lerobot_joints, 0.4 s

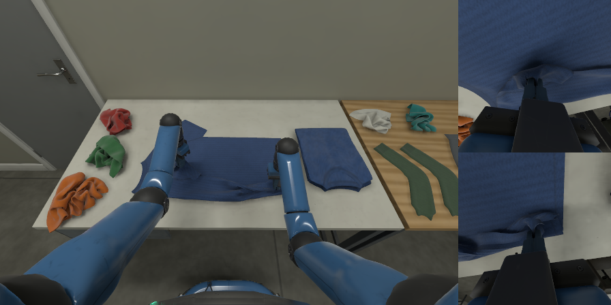R joints -2 18 87 0 -111 3, 525 -201 863, -9 -1 -100, -1 -100 1, 4. L joints 0 38 58 0 -103 -33, 624 214 881, -12 0 -99, -54 -84 6, 5. Torso joints 705. Base. Head 0 52. Camera 106 0 1624, 62 0 -79, 0 -100 0
{"right_j1.pos": -1.9, "right_j2.pos": 18.4, "right_j3.pos": 87.0, "right_j4.pos": -0.1, "right_j5.pos": -110.6, "right_j6.pos": 2.7, "right_grip.pos": 4, "left_j1.pos": -0.2, "left_j2.pos": 37.7, "left_j3.pos": 58.4, "left_j4.pos": -0.2, "left_j5.pos": -103.2, "left_j6.pos": -32.7, "left_grip.pos": 6, "t1.pos": 705.5, "forward.pos": 0.0, "left.pos": 0.0, "turn_left.pos": 0.0, "pan.pos": -0.1, "tilt.pos": 52.0}

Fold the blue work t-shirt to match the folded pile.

{"right_j1.pos": -1.7, "right_j2.pos": 18.7, "right_j3.pos": 85.9, "right_j4.pos": 0.3, "right_j5.pos": -110.5, "right_j6.pos": 2.6, "right_grip.pos": 0, "left_j1.pos": -0.2, "left_j2.pos": 38.6, "left_j3.pos": 55.2, "left_j4.pos": 0.0, "left_j5.pos": -101.9, "left_j6.pos": -33.5, "left_grip.pos": 7, "t1.pos": 705.4, "forward.pos": 0.0, "left.pos": -0.1, "turn_left.pos": 0.0, "pan.pos": -0.1, "tilt.pos": 52.0}
